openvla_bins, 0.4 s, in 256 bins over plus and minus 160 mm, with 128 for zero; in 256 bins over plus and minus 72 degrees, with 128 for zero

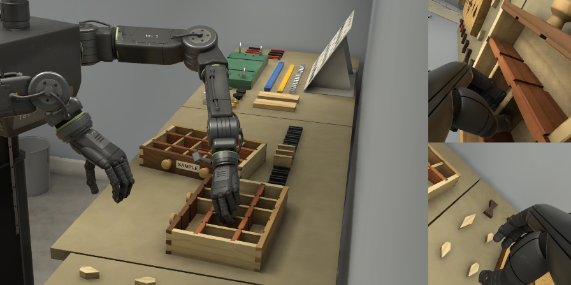R -188 85 1110, -4 92 38, 97 12 -21, 39, tips 13 14 104, 18 65 106, 3 65 105, -10 65 103, -23 67 91. L 33 170 1392, 29 93 21, 26 -29 92, 5, tips 11 -30 105, 20 -47 106, 5 -48 105, -8 -36 47, -18 -35 43. Base. Camera 720, 4 -93 -38

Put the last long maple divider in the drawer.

128 128 128 128 128 128 122 128 128 128 128 128 128 128 128 128 128 128 128 128 128 128 128 124 126 128 128 128 46 128 134 128 128 122 128 128 122 128 128 128 128 128 128 128 128 128 128
